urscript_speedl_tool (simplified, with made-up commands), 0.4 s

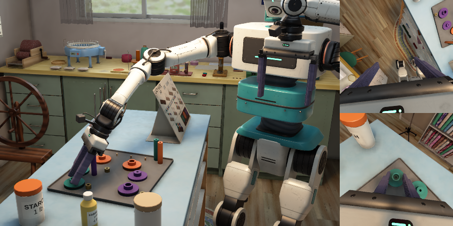R -315 630 1183, -49 85 -21, -39 0 92, 44. L 330 318 1093, 0 100 0, -81 0 59, 128. Base. Camera 1419, 0 32 95, 100 -1 0

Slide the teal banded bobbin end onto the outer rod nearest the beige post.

right: speedl(in_tool([0.000, 0.000, 0.000, 0.00, 0.00, 0.00]), a=5)
right: rq_move(248)
left: speedl(in_tool([0.000, 0.000, 0.000, 0.00, 0.00, 0.00]), a=5)
left: rq_move(0)
set_base([0.000, 0.000, 0.000])
